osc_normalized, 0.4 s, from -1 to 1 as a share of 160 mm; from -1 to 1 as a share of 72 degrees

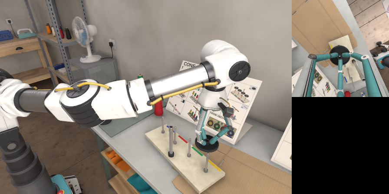R 518 -726 175, -1 1 -100, -49 87 1, 14, tips 0 -15 198, 10 6 198, -11 6 198. Base. Camera 73 -961 630, 55 67 -50, 75 -66 -6

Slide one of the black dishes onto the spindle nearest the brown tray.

[0.008, -0.022, -0.129, 0.000, 0.000, 0.000, 1.00, 0.000, 0.000, 0.000, 0.000, 0.000, 0.000, 0.000, 0.000, 0.000, 0.000, 0.000, 0.000]
